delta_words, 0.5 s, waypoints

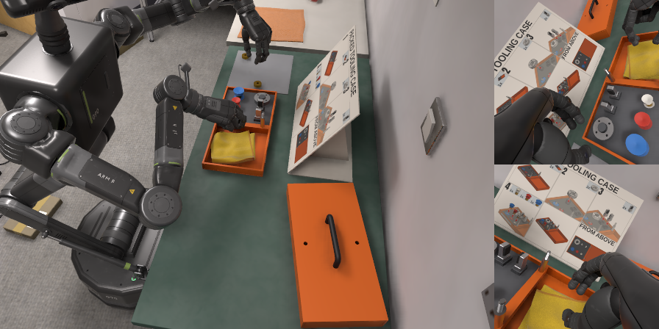R -44 759 795, 27 94 20, 96 -25 -11, 27, tips 15 25 124, 24 67 125, 6 67 125, -10 40 66, -21 39 60. L 24 689 1040, 0 100 0, -65 0 76, 30, tips 15 -24 124, 23 -69 125, 6 -69 125, -10 -40 66, -21 -39 60. Base. Camera 862, 0 77 64, 100 0 0

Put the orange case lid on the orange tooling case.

R left 4 up 39 near 91 tipnear 11 ccw 14 tipleft 10 close 1t500501500m500499500r500500500l500500500 L right 0t500500500i500500500m500500500r500500500l501500499
